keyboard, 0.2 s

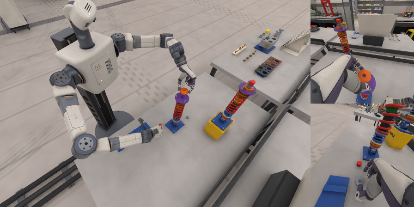R 15 957 472, -16 93 34, 90 0 43, 26, tips 16 18 107, 16 75 108, 6 44 75, -10 40 66, -22 39 60. L 184 593 548, -19 82 -54, -94 -1 33, 29, tips 16 -15 125, 15 -73 125, 7 -44 65, -10 -42 57, -22 -41 52. Base. Camera 987, 2 80 60, 100 -3 0

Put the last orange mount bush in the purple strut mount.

R> x1 L> a2 f10 s4 x15
